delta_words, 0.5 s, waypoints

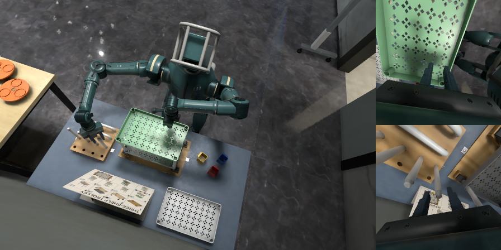R -422 1128 391, 12 96 -24, 89 0 45, 42. L 4 959 439, 0 100 -1, 30 1 95, 26. Base. Camera 1949, 9 91 41, 99 -10 0

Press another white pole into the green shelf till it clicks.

R down 39 near 1 tipaway 0 L right 84 down 30 near 115 tipright 1
